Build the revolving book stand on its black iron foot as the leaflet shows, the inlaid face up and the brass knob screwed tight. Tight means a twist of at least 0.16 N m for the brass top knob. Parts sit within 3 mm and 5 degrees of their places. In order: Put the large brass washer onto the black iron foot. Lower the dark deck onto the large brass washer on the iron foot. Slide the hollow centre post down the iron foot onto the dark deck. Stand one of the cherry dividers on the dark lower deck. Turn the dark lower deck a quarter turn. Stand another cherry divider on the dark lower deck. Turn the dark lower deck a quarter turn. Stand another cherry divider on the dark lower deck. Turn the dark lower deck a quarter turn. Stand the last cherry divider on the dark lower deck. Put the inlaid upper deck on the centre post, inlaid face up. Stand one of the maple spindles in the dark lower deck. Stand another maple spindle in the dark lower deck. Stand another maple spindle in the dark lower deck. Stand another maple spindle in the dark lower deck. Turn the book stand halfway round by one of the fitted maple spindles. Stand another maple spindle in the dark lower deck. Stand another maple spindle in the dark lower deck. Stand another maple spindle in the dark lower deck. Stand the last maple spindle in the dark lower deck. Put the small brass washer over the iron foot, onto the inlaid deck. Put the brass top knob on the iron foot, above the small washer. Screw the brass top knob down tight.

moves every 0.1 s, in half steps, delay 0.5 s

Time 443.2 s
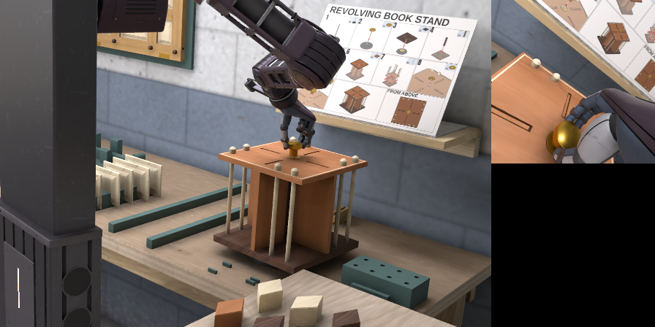C516 R535606666500600500579500561033t513517605i520562605m505562605r491536547l482535543e536545587

R498498502502460502500i500499500r501498504l500499504
R496498500500464500500i501500500r500499504l500500503
R496498500500466500500r500499504
R496498500500466500500r500501503l500500501
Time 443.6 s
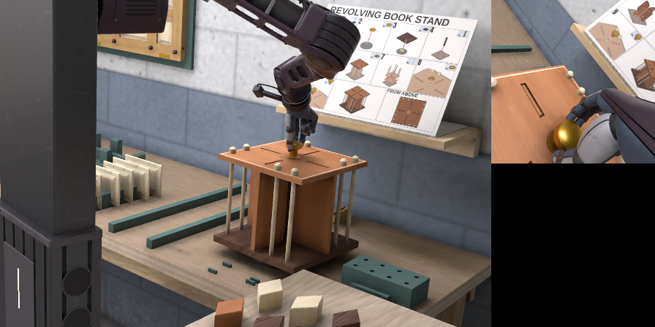C516 R535607666501600499521501598039t513514605i520566605m505566605r491536547l482535543e543532585

R498500500500466500500r500500502l500500501e507452546
R502498502500466498500l500500501
R500498502500462500500l500500501
R496498500500458500500
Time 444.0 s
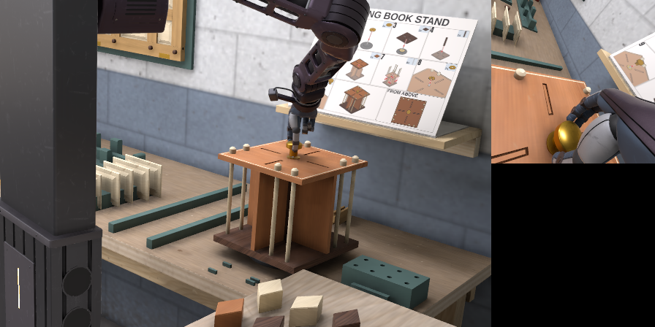C516 R535606666500600500492500600040t513513605i520565605m505566605r492534552l482533548e546524590

R496498496500456502500l501500501
R496500498500458500500
R496500500500450500500t500505500i500495500m500495500
R496500502500424498500e489524543
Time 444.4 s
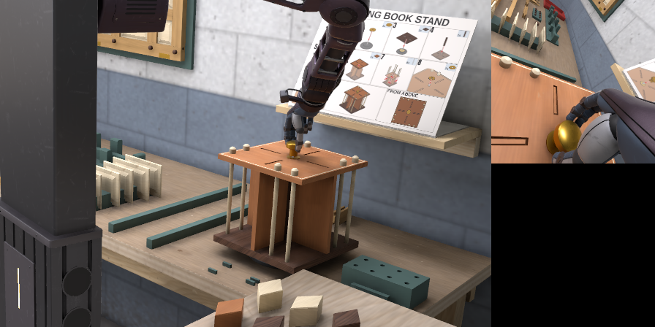C516 R536606666501600500469500595040t513513605i520565605m505566605r492534555l482533549e546520594

R496498502500408500500t500505500i500495500m500495500
R496498500500432500500t500502500i499500500m500501500
Rt500505499i499498499m500498499
R498500498500498500500t499510498i499496499m500496499r500501498l500500498
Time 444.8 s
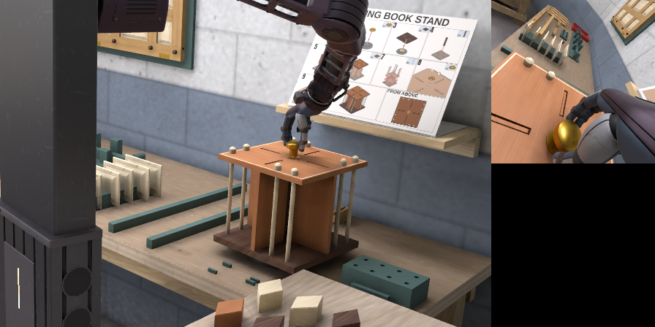C516 R536606666500600500444500583040t513513605i520565605m505566605r492534555l482533550e544528594

R498498500500522500500t499513497i500494499m500494498r500500497
R498500500500560498500i500494499e513484457
R498500500500586498500i499493499m500493498r500500498l501500498
R498498500500580500500r500500498
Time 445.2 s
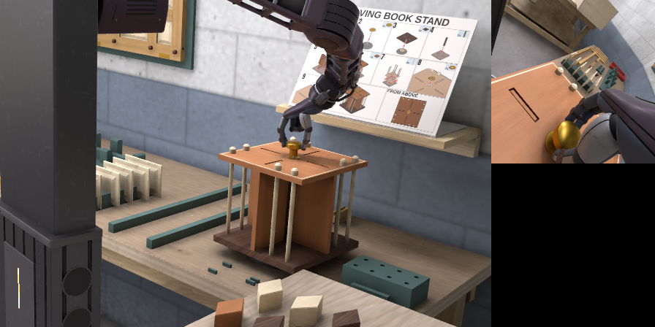C516 R535606666500600500412500547034t514516605i520562606m505563606r492534555l482533550e542531602

R498498500500560502500r500500498l501500498
R498500502500546500500
R498500502500544498500t503512497r500500498l500500498e511456509
R500498502500542498500
